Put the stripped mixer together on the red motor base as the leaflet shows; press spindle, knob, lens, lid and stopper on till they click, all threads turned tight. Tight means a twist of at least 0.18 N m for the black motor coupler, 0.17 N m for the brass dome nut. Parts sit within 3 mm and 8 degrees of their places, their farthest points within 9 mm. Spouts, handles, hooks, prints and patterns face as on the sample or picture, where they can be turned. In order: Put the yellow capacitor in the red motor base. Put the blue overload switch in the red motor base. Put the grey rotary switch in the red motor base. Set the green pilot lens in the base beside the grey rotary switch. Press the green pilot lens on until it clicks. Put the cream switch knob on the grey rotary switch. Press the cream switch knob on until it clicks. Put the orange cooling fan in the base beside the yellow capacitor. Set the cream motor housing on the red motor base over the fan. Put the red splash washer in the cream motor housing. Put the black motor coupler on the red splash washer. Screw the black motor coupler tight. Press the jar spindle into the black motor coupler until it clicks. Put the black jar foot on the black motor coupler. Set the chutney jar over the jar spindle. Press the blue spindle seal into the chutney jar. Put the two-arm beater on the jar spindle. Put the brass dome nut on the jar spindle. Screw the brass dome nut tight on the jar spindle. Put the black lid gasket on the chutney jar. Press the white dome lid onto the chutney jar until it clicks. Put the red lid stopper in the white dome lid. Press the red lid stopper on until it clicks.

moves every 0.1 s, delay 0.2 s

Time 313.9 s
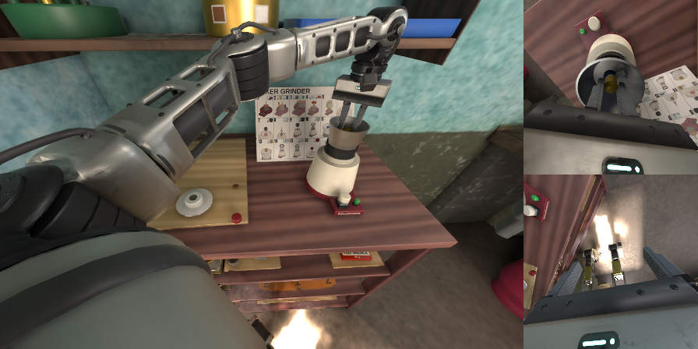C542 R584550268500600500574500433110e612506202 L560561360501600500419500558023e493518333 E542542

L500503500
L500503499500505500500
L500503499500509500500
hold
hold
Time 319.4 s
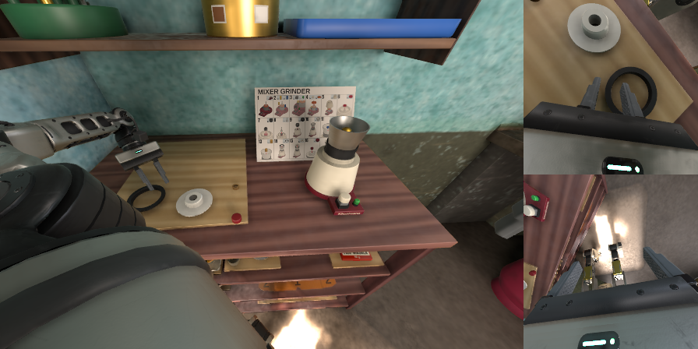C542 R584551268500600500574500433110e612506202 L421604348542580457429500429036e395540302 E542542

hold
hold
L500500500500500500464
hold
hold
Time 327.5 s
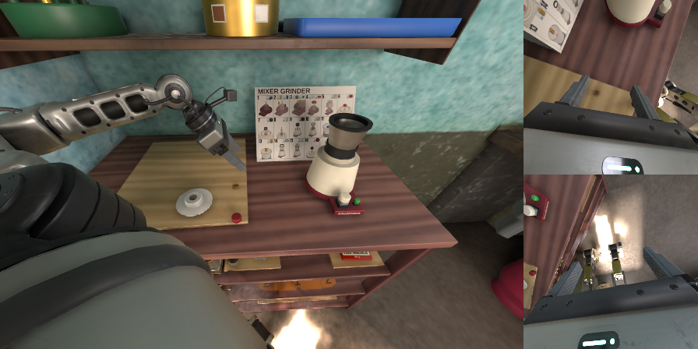C542 R584550268500600500574500433110e612506202 L482579347552585510519500402074e394540301 E542542

L454525486500507502500e488511458
L455524486500507502500
L457524486499506502500
L463521488500506502500
L474514492
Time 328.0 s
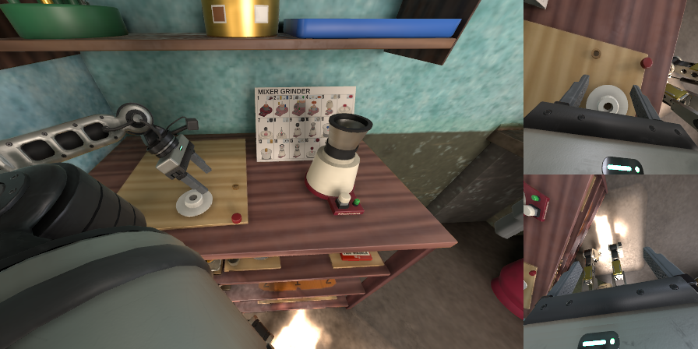C542 R584551268500600500574500433110e612506202 L458592339550586504508500400074e388544279 E542542

L485508495500502501500e500504490
L494504498
hold
L500500500
hold
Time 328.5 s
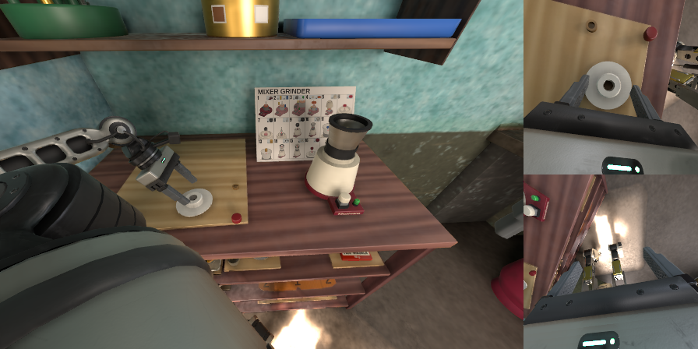C542 R584551268500600500574500433110e612506202 L450596337549587502504500400074e387545273 E542542

L500501500
L501505500
L501511500500501500500
L501518500
L501520501
L500516501
L500510500
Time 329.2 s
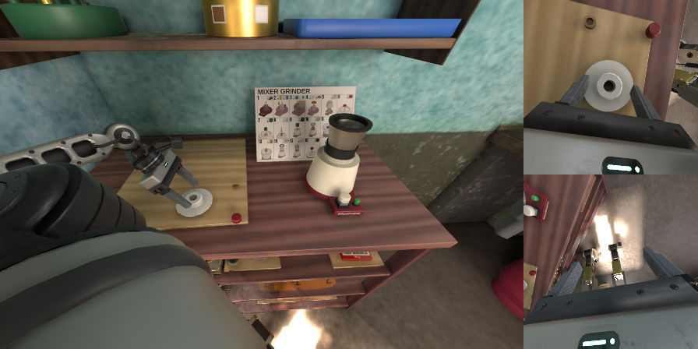C542 R584551268500600500574500433110e612506202 L451603337549587501503500400074e387545274 E542542

hold
hold
L500500500500500500460
L500500500500500499460
L500500500500500499460
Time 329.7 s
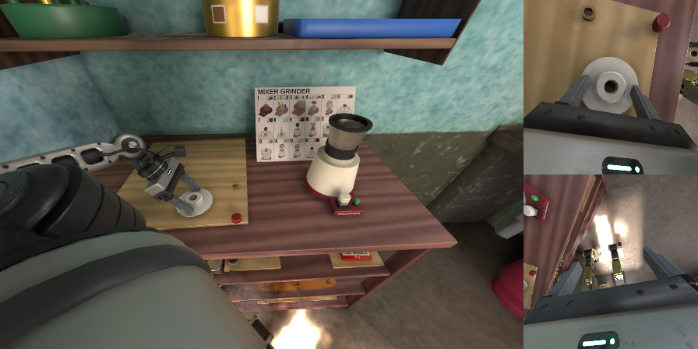C542 R584551268500600500574500433110e612506202 L451606337549587502503500400074e388545275 E542542

L500500500500500500490
L500500500500500500490
L500500500500500500490
hold
hold
hold
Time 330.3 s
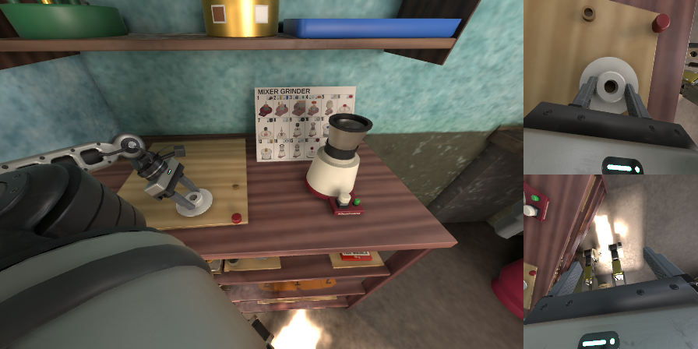C542 R584551268500600500574500433110e612506202 L451606337550587502503500400051e388546275 E542542

hold
L501496500
L504490501e500501501
L512481503e501499508
L522474505e501498514
L533470507e503496525
L541470508e507495536
L544470509e509494540
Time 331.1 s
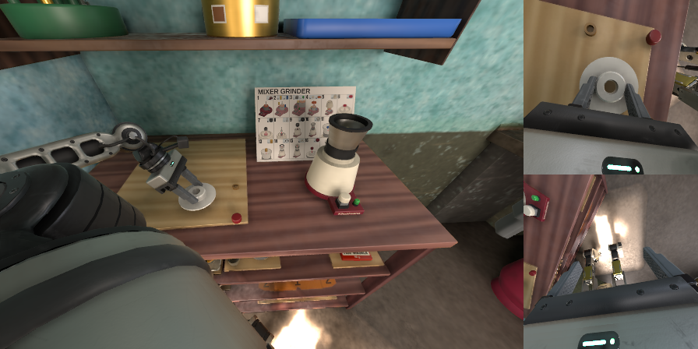C542 R584550268500600500574500433110e612506202 L457597338550587502503500400051e388545281 E542542

L544470510e512493542
L544470510e516490544
L544470509e521490545
L544470509
L543470510
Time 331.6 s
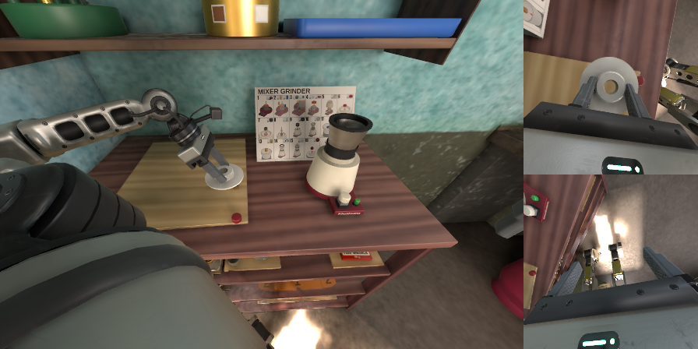C542 R584550268500600500574500433110e612506202 L481581343550587501503500400051e396540304 E542542

L543470510
L544470509
L544470509
L544470509
L544470510
